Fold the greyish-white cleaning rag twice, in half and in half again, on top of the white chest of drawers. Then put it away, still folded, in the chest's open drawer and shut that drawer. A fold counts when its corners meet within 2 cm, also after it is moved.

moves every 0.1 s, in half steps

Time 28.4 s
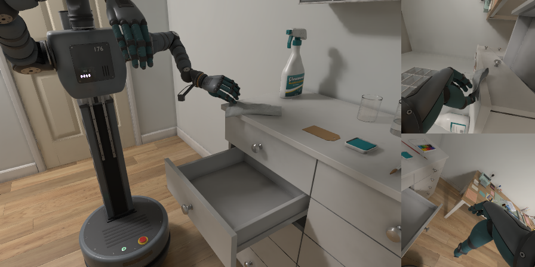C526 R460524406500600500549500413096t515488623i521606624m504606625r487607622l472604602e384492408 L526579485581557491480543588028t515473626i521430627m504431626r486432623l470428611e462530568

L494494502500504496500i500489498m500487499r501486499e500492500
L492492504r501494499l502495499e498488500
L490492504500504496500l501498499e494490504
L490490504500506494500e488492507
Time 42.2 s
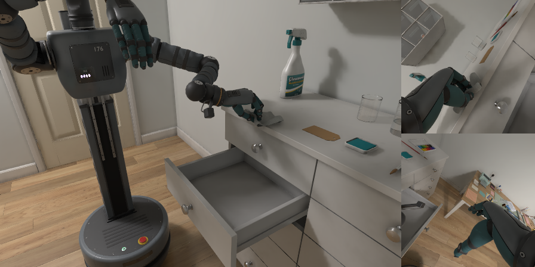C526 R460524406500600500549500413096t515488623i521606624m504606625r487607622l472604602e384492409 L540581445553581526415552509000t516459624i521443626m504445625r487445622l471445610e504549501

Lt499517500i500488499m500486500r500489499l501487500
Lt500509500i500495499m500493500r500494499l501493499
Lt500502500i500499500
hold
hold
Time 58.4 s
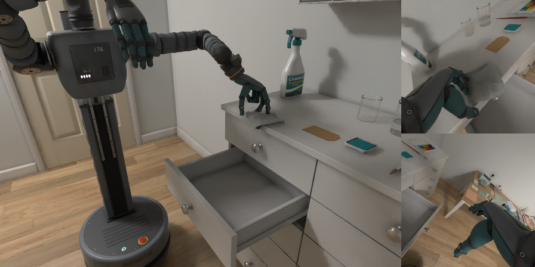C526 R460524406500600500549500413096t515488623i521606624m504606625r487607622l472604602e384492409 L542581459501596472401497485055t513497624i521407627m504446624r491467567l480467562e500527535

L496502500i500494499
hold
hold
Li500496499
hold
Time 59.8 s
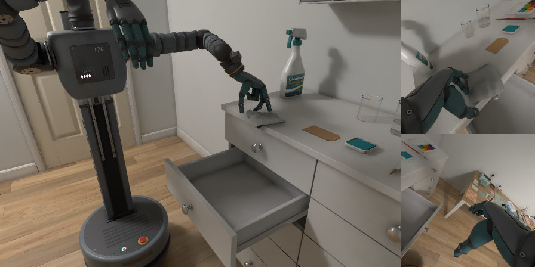C526 R460524406500600500549500413096t515488623i521606624m504606625r487607622l472604602e384492409 L542578459500596473401497486060t513497624i521398626m504445625r491467567l480467562e500527535

L486470503508510498500
L482466505512514495500
L482470503512514497500
L484476503510512498500
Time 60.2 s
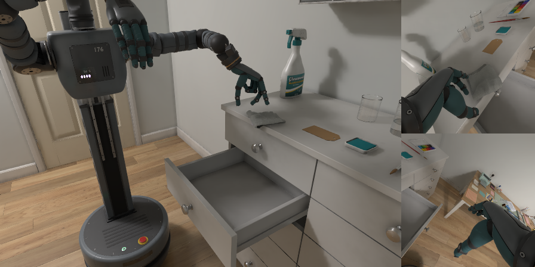C526 R460524406500600500549500413096t515488623i521606624m504606625r487607622l472604602e384492409 L539572460500598481400499496060t513497624i521398626m504445625r491467567l480467562e499526535

L490486502506508498500
hold
hold
Lt502508500i494503500m501510489r499493499l499496497
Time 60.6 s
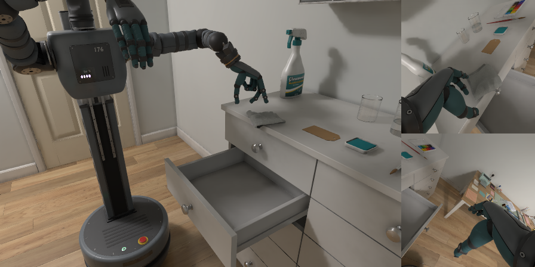C526 R460524406500600500549500413096t515488623i521606624m504606625r487607622l472604602e384492409 L538571461501599483400500498060t513498624i521398626m504446625r491467567l480466562e499526535

Lt503511500i494498499m502515461
Lt502511499i495495498m502509454
Lt501508499m501500468l500498500
hold
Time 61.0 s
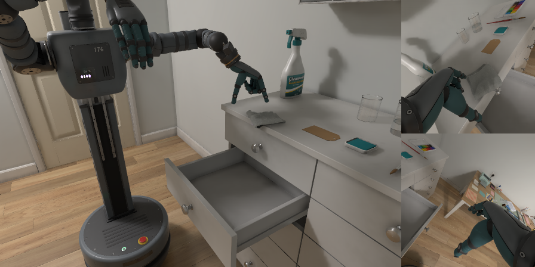C526 R460524406500600500549500413096t515488623i521606624m504606625r487607622l472604602e384492409 L538571461501599483400500498069t515511623i515395624m506458577r490460566l479462559e499526535

Lm500499496
Lm500499497
Lm500499498
hold
L498498500t500493501i500502501
L506490494504498494500t500489502i500508502
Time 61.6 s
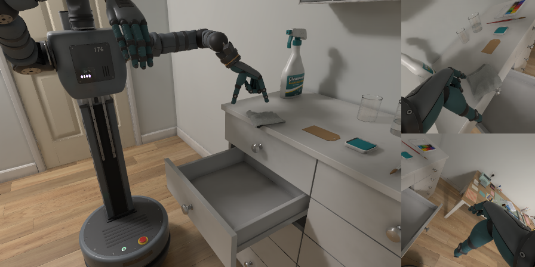C526 R460524406500600500549500413096t515488623i521606624m504606625r487607622l472604602e384492409 L538571461500599483400500498070t515510624i515395624m506457574r490460566l479462559e499526535

L515482485507496488500t500487501i500511502
L523478479511494481500t500488500i500512501
L529474477515492477500t500490500i500511500
L531470476515492475500t500489500i500510500
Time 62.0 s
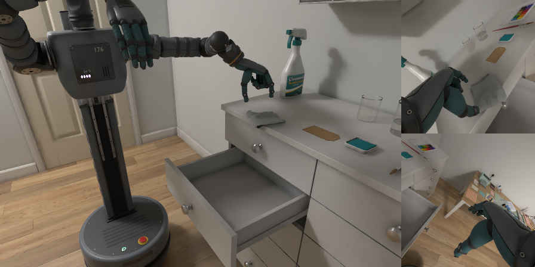C526 R460524406500600500549500413096t515488623i521606624m504606625r487607622l472604602e384492409 L545566456516598493401516493044t515493625i515412626m506457574r490460566l479462559e503534526

L529470477515492475500t500487500i500510500
L523476479513494477500t500489500i500510500
L517482485509496484500t500492500i500510500
L510490494506498492500t500497499i500505499r500500499
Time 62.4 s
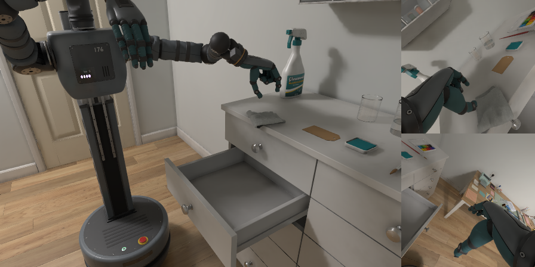C526 R460524406500600500549500413096t515488623i521606624m504606625r487607622l472604602e384492409 L551561452530595503405530492025t515481625i515424626m506457574r490460566l479461559e505539515

Lt501480496i502520496m500500498r500500497l500499498
L496498500500500498500t500499500i500502500m500500501r500499500l500499500
Lt501488497i502514497m500500499r500500499l500499500
Lt499509501i499493501m500500501r500500501l500500501
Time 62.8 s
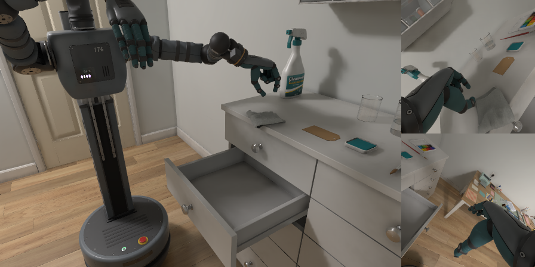C526 R460524406500600500549500413096t515488623i521606624m504606625r487607622l472604602e384492409 L551561452531595503405531492009t516470623i517436624m506457574r490460565l478460559e505539514

L494502500i499494501
L482508499500500494500t499509502r500500501
L468516496501500488500
L451526490501502480500
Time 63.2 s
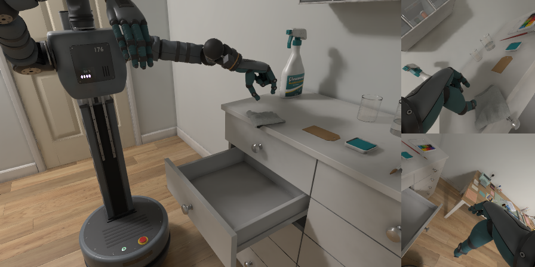C526 R460524406500600500549500413096t515488623i521606624m504606625r487607622l472604602e384492409 L548563451535594503407535492022t515479624i515428625m506457574r490460566l478461559e505541514

L439536487501502476500e498518490
L439546489503502474500
L452550492503502474500
L472552497501500480500
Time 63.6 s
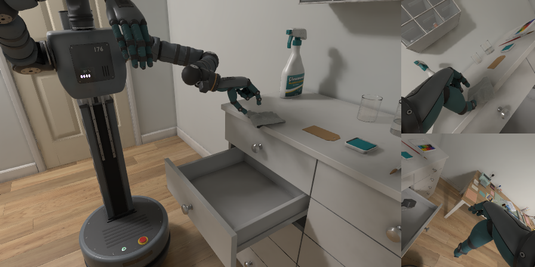C526 R460524406500600500549500413096t515488623i521606624m504606625r487607622l472604602e384492409 L536574449555584504416555494022t515480625i515427625m506457574r490460566l478461559e504546512

L492546502501500488500
L500538506502500492500
L500528504500500494500
L498514502500500496500
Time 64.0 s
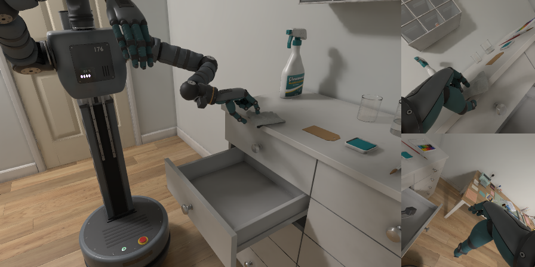C526 R460524406500600500549500413096t515488623i521606624m504606625r487607622l472604602e384492409 L537581449560580504420560494022t515480625i515427625m506457574r490460566l478461559e503550511

hold
hold
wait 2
L500496500
hold
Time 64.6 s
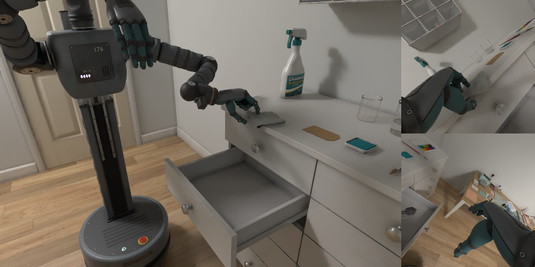C526 R460524406500600500549500413096t515488623i521606624m504606625r487607622l472604602e384492409 L537581449560580504420560494022t515480625i515427625m506457574r490460566l478461559e503551511

L500498500
hold
hold
hold
L496508502
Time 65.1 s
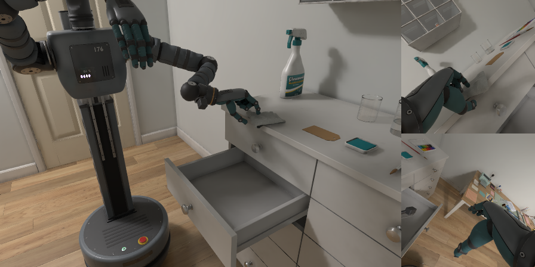C526 R460524406500600500549500413096t515488623i521606624m504606625r487607622l472604602e384492409 L537581449560580504420560494022t515480625i515427625m506457574r490460566l478461559e503551511

L496518502
L496520502
L494514500
L492508498
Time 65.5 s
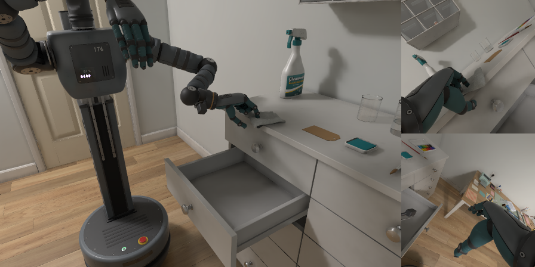C526 R460524406500600500549500413096t515488623i521606624m504606625r487607622l472604602e384492409 L537585449560580504420560494022t515480625i515427625m506457574r490460566l478461559e502552511

L488502499
L486498499
L486498501
L490498500
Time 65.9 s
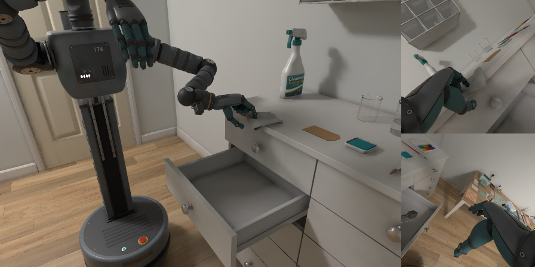C526 R460524406500600500549500413096t515488623i521606624m504606625r487607622l472604602e384492409 L534586449560580504420560494023t515480625i515427626m506457574r490460566l478461559e502553510

hold
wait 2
L500496500t501493500i500506500
L502492502
L502492502t500494500i500506500
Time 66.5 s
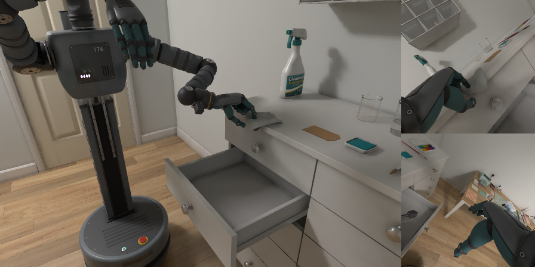C526 R460524406500600500549500413096t515488623i521606624m504606625r487607622l472604602e384492409 L535585449560580504420560494015t515474625i515431626m506457574r490460566l478461559e502553510

L502494502t500495500i500506500
L502494502t500495500i500506500
L502494500i500506500
L502494500t500495500i501507500
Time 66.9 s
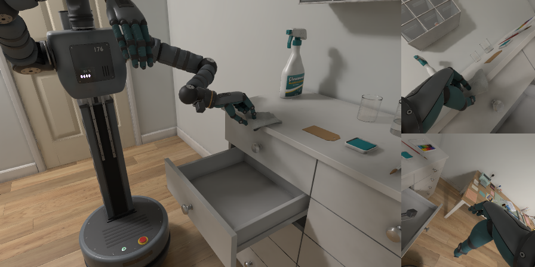C526 R460524406500600500549500413096t515488623i521606624m504606625r487607622l472604602e384492409 L536584449560580504420560494006t516469625i515438626m506457574r490460566l478461559e502552511

L502494500t500495500i501507500
L502494502t500495500i501507500
L502494502t499495500i500507500
L502492502t500494500i501508499
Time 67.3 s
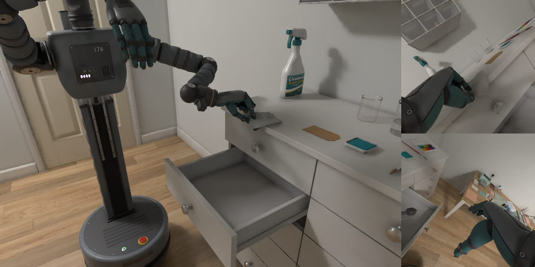C526 R460524406500600500549500413096t515488623i521606624m504606625r487607622l472604602e384492409 L537583449560580504420560494000t515464625i516444627m506457574r490460566l478461559e502552511

L502492502t500494499i501508498
L502494502t500493500i501508498
L502494502t500492499i500504499
Lt501491497i502509497
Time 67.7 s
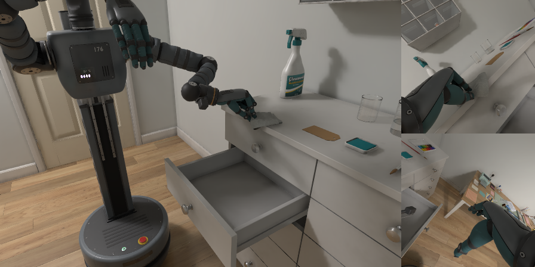C526 R460524406500600500549500413096t515488623i521606624m504606625r487607622l472604602e384492409 L538581449560580504420560494000t515461626i516446626m506457574r490460566l478461559e503551512

Lt502484494i503517494m500500497r500500497l501500498
L498498500t502479491i504522491
Lm500500497r500500497l501499497
Lm500500497r500500497
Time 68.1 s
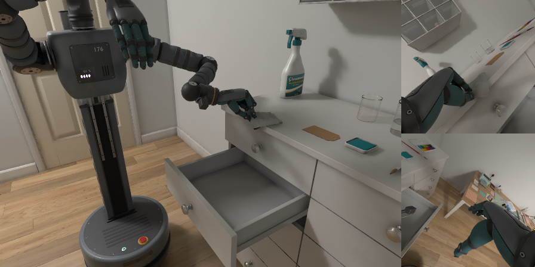C526 R460524406500600500549500413096t515488623i521606624m504606625r487607622l472604602e384492409 L538581449560580504420560494000t515462625i516447626m506457571r490460563l479460557e503551512

Lm500500497r500500497l500500498
Lm500500497r500500497l500500498
Lm500500497r500500497l500500498
Lm500500497l500499498
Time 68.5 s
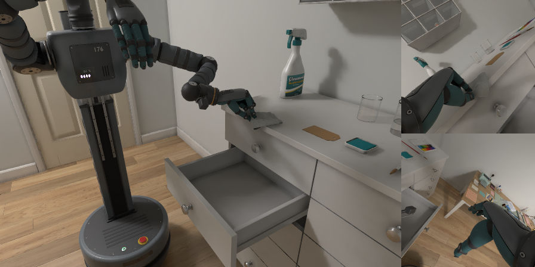C526 R460524406500600500549500413096t515488623i521606624m504606625r487607622l472604602e384492409 L538581449560580504420560494000t515462625i516447626m506457567r490460560l479460554e503551512

L496500500m500500497r500499497l500499498
Lm500500497l500499498
Lm500499498l500499498
Lr500499499
Lm500499499
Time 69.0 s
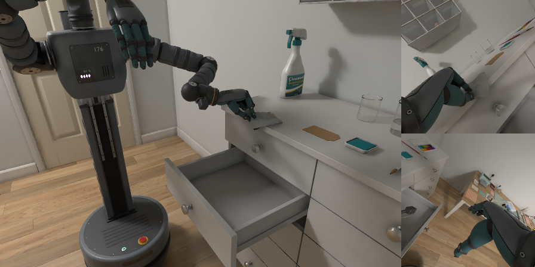C526 R460524406500600500549500413096t515488623i521606624m504606625r487607622l472604602e384492409 L538582449560580504420560494000t515462625i516447626m506456563r490459557l478458551e503551511

L498492502500500502500r499498499
L502480502500500504500
L506466502498502508500
L510454502499502512500
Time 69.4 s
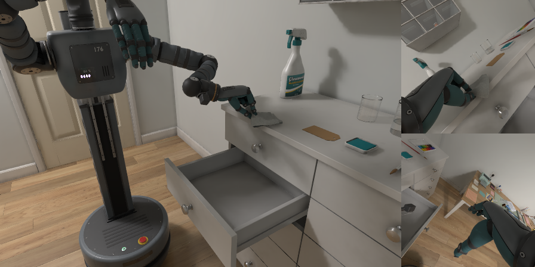C526 R460524406500600500549500413096t515488623i521606624m504606625r487607622l472604602e384492409 L539578449557582504418557494000t515462625i516447626m506455563r490457556l478458551e503549513

L514444501499504516500
L516436499499508522500
L514434499501512526500e507460514
L514436497501514528500e506460508
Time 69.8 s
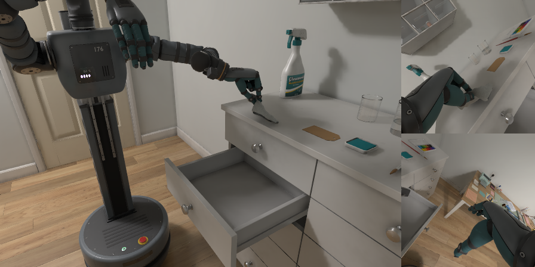C526 R460524406500600500549500413096t515488623i521606624m504606625r487607622l472604602e384492409 L542565449543590501410543500000t515462625i516447626m506455563r490457556l478458551e505541515

L512446495499514526500e504474504
L506460496499512520500
L502474498499508512500
hold
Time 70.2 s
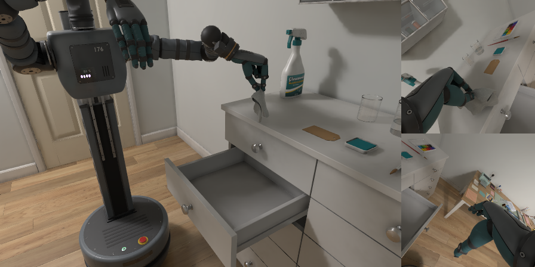C526 R460524406500600500549500413096t515488623i521606624m504606625r487607622l472604602e384492409 L544556448528596498404528508000t515462625i516447626m506455563r490457556l478458551e505537516

hold
L498500502500500500500
hold
hold
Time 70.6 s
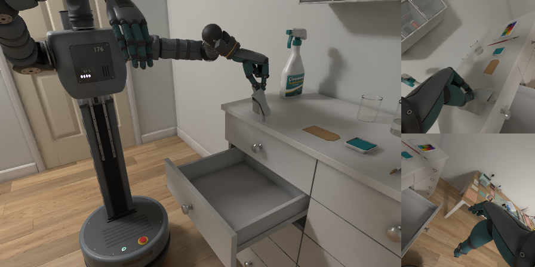C526 R460524406500600500549500413096t515488623i521606624m504606625r487607622l472604602e384492409 L544556448527596497404527508000t515462625i516447626m506455563r490457556l478458551e505537516

L496498500
hold
hold
hold
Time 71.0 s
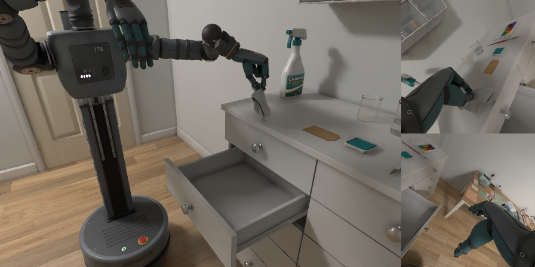C526 R460524406500600500549500413096t515488623i521606624m504606625r487607622l472604602e384492409 L544556448527596497404528508000t515462625i516447626m506455563r490457556l478458551e505537516

hold
hold
hold
hold
